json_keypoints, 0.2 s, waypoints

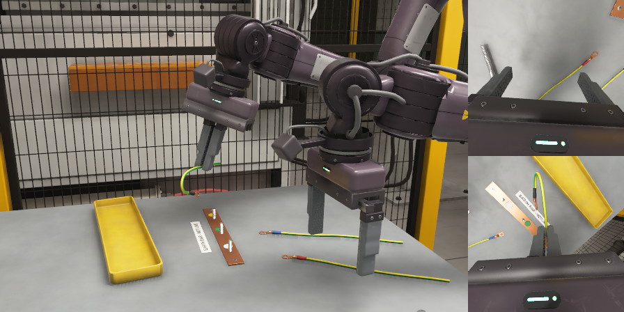R 588 -170 128, 29 -6 -96, 73 -64 26, 3. L 470 58 66, 0 0 -100, 0 -100 0, 110. Camera 786 521 345, -33 -90 -28, -94 34 0
{"right": {"points": [554.0, -162.5, 242.8, 579.8, -162.7, 125.0, 596.9, -177.6, 131.1]}, "left": {"points": [470.3, 57.7, 186.3, 470.0, -7.2, 66.2, 470.0, 122.8, 66.3]}}

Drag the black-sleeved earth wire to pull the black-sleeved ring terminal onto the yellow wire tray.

{"right": {"points": [593.0, -168.7, 241.6, 622.6, -172.8, 124.9, 639.5, -181.4, 131.3]}, "left": {"points": [469.5, 58.1, 185.8, 469.4, -6.8, 65.8, 469.4, 123.2, 65.8]}}
